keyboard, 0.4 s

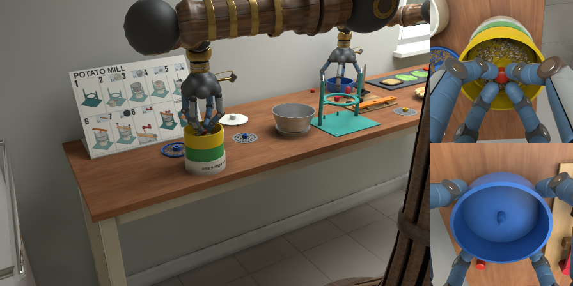R 594 602 1940, -1 100 0, -37 -1 -93, 121, tips 0 -71 179, 71 0 179, -1 70 179, -70 0 179. L -59 497 1199, 0 100 0, 92 0 -40, 21, tips 0 21 178, 20 0 177, -1 -19 178, -21 1 177. Base. Camera 642, -2 42 91, 100 4 0

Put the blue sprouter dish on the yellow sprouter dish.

R> x15 L> f9 x1 thumb 0 -1 1 index -1 0 1 middle 1 1 1 ring 0 0 1
